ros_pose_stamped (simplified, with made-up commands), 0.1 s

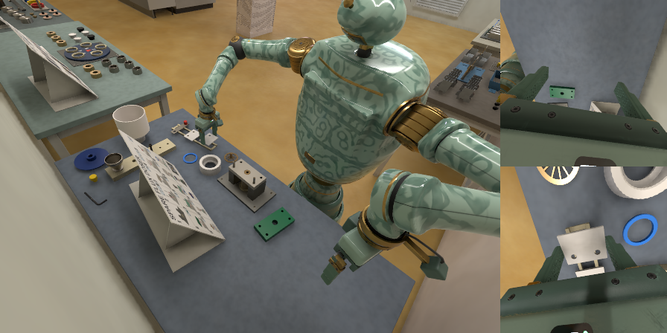R 413 -376 62, 0 0 -100, 91 42 0, 69. L 434 388 329, 0 1 -100, 100 0 0, 110. Base. Camera 730 436 792, -39 -57 -73, -86 50 7
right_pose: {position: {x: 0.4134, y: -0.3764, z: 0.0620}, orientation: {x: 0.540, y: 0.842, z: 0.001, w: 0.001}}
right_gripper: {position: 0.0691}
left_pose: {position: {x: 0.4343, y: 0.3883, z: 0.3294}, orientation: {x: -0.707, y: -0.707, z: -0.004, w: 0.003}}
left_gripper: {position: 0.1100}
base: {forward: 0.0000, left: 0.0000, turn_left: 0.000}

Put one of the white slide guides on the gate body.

right_pose: {position: {x: 0.4094, y: -0.3240, z: 0.0986}, orientation: {x: 0.555, y: 0.832, z: 0.000, w: 0.001}}
right_gripper: {position: 0.0591}
left_pose: {position: {x: 0.4347, y: 0.3887, z: 0.3290}, orientation: {x: -0.708, y: -0.706, z: -0.003, w: 0.003}}
base: {forward: 0.0000, left: 0.0001, turn_left: 0.000}
